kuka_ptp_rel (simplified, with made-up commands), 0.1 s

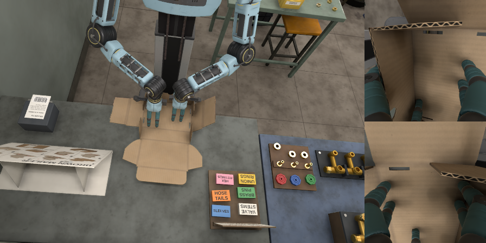R joints 25 19 -60 87 31 -85 -125, 379 -64 15, 0 0 -100, -100 1 0, 105, tips 19 -62 131, 19 60 132, -19 59 132, -19 -61 131. L joints 24 15 -58 86 38 -95 -126, 337 45 30, -21 -1 -98, 98 0 -21, 112, tips 19 66 131, 19 -64 132, -19 -66 131, -19 66 131. Torso joints 854. Base. Camera 946 -26 1062, -45 8 -89, -5 99 12

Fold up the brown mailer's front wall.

R: PTP_REL {A1 0.51, A2 0.84, A3 0.58, A4 3.52, A5 0.73, A6 -2.98, A7 0.89}
R: GRIP(99.7)
R: SET_thumb({thumb_x -0.5, thumb_y 3.2, thumb_z 0.6})
R: SET_index({index_x 0.0, index_y -4.3, index_z 0.5})
R: SET_middle({middle_x 0.0, middle_y -4.5, middle_z 1.3})
R: SET_ring({ring_x 0.0, ring_y 4.5, ring_z 0.2})
L: PTP_REL {A1 -0.01, A2 0.01, A3 0.00, A4 0.05, A5 -0.01, A6 -0.01, A7 0.03}
L: GRIP(110.5)
L: SET_thumb({thumb_x -0.9, thumb_y 1.0, thumb_z 0.0})
L: SET_middle({middle_x 0.0, middle_y 1.2, middle_z 0.1})
